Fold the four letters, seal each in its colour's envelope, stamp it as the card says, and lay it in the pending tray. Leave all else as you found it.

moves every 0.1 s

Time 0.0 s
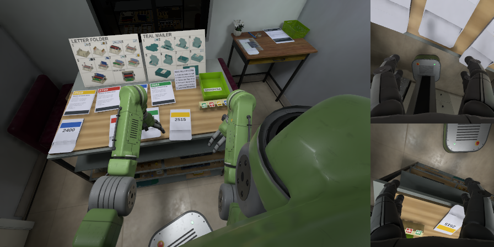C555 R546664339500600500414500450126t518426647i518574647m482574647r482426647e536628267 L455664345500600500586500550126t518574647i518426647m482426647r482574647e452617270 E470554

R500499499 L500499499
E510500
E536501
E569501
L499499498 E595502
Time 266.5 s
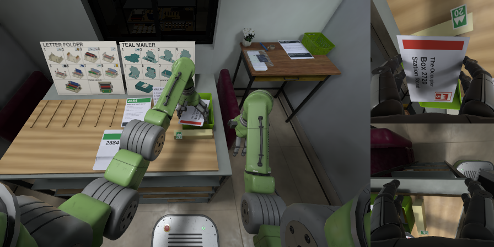C555 R556658336500600509502509400126t519426646i518574646m482574647r482426646e550622258 L511656369520598491405522524114t518566647i518435647m482436647r482566647e472597301 E500555

Re500498501 L524497525500482496500e511495522
L517498518500487497500
L511498512501491498500
L505499506
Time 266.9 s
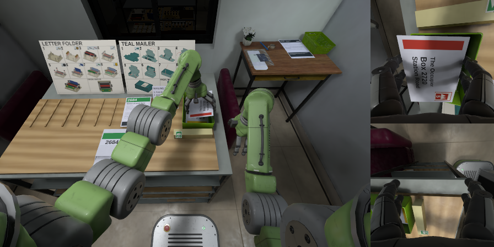C555 R556656336500600509502509400126t519426647i518574646m482574647r482426646e550620258 L519654377525597494403525504114t518566647i518435647m482436647r482566647e476592308 E500555

hold
hold
hold
hold
hold
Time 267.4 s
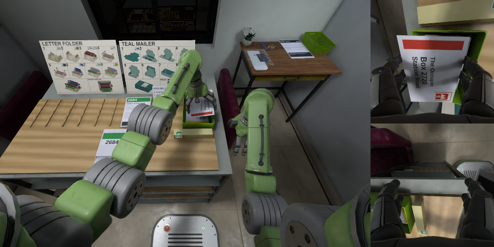C555 R556656336500600509502509400126t519426647i518574646m482574647r482426646e550620258 L520654378525597495403526504114t518566647i518435647m482436647r482566647e476592309 E500555

hold
L498500499
hold
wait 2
L498504498
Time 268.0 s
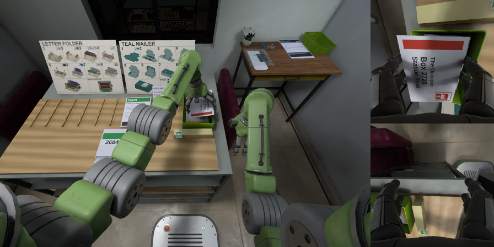C555 R556656336500600509502509400126t519426647i518574646m482574647r482426646e550620258 L520654378525597495403526504114t518566647i518435647m482436647r482566647e476592309 E500555

L497511498
L497518498
L498520499
L499518499
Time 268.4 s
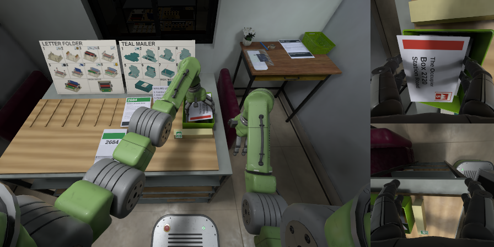C555 R556656336500600509502509400126t519426647i518574646m482574647r482426646e550620258 L519662378525597495403525504114t518566647i518435647m482436647r482566647e476595309 E500555

L499513499
L499506499
hold
hold
hold
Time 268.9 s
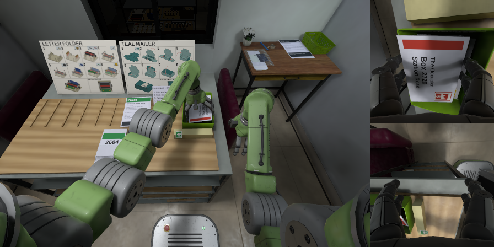C555 R556656336500600509502509400126t519426647i518574646m482574647r482426646e550620258 L519664378525597495403525504115t518566647i518435647m482436647r482566647e476597309 E500555

L499500498t500494501i500513502m500512502r500486502
Lt499500500i500500501m500500501r500500501
Lt500501500i500499500m500499500r500501500
L499498499t500501500i500499500m500499500r500501500
L499492499t500502500i500499500m500499500r500502500
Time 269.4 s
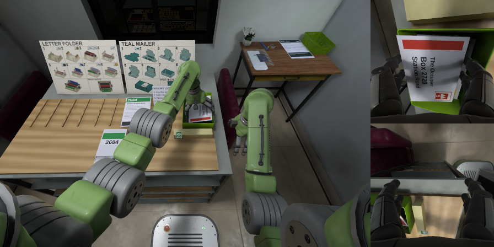C555 R556656336500600509502509400126t519426647i518574646m482574647r482426646e550620258 L519664378525597495403525504119t518568647i518433647m482433647r482568647e476597309 E500555

L499484499t500503500i500498500m500498500r500503500
L499474498t500504500i500495500m500495500r500505500
L499467498r500503500
L498463499500501500500r500501500
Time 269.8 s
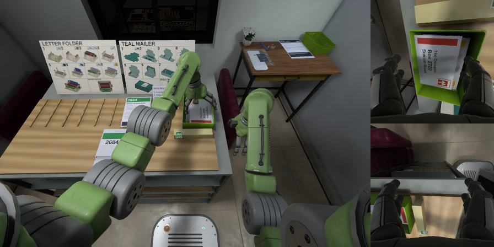C555 R556656336500600509502509400126t519426647i518574646m482574647r482426646e550620258 L519653378525597496403526504126t518573647i518428647m482428647r482573647e475593308 E500555

L494465500502504501500
L485473503506510501500
L476484504509516502500
R493498501 L469493506512520502500
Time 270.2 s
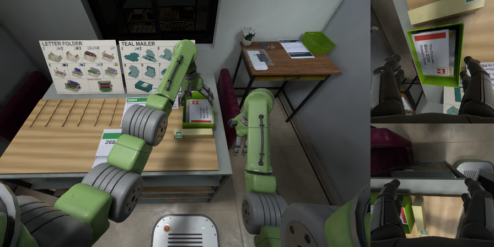C555 R556656336500600509502509400126t519426647i518574646m482574647r482426646e550620258 L512644380523597501405522522126t518573647i518428647m482428647r482572647e473590307 E500555

R486497502499500501500 L466497507514522502500
R476496504497500503500 L464500507514523503500
R468494507496499504500 L464500508515523503500
R461493509496499504500 L465501508515523503500
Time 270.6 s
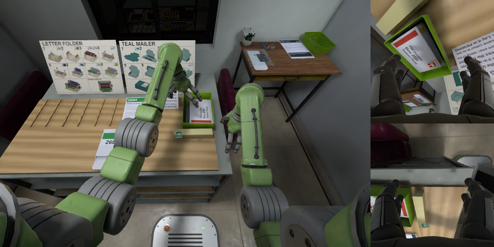C555 R547655338497600505502505400126t519426647i518574646m482574647r482426646e549617262 L499644384522597513415513552126t518573647i518428647m482428647r482572647e466599303 E500555

R457492510495499505500 L465501508515523503500
R454492510495499506500 L465500508514524503500
R454492510495499506500 L465500508514524502500
R455493510495499506500 L466500507515523502500
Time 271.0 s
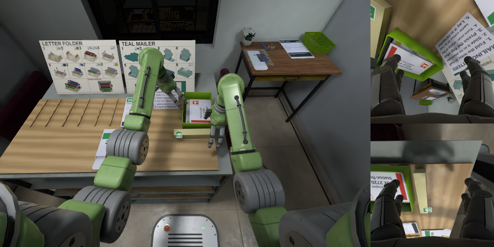C555 R529652343490599498503498400126t519426647i518574646m482574647r482426646e545610270 L485644388525594524437497578126t518573647i518428647m482428647r482572647e459607299 E500555

R456492510495499506500 L466501507515522503500
R459493509496500505500 L470501506513520503500
R464494507497500504500 L474500506511518502500
R474495505498500504500 L481499504508513501500
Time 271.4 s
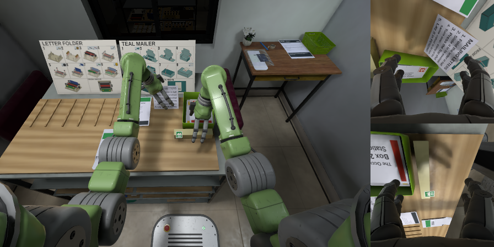C555 R510650347483598490505491401126t519426647i518574646m482574647r482426646e540605279 L472644392532589534465478591126t518573647i518428647m482428647r482572647e452613297 E500555

R483496503498499503500 L488499502506508501500
R492498501 L495499500503504501500
hold
hold
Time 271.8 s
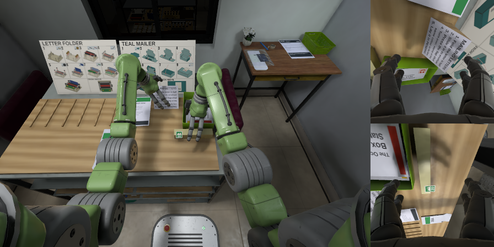C555 R507649347481598489505489401126t519426647i518574646m482574647r482426646e538603281 L470644392533588535470474592126t518573647i518428647m482428647r482572647e450614296 E500555

R501499499
hold
L500499499
hold
L501499499
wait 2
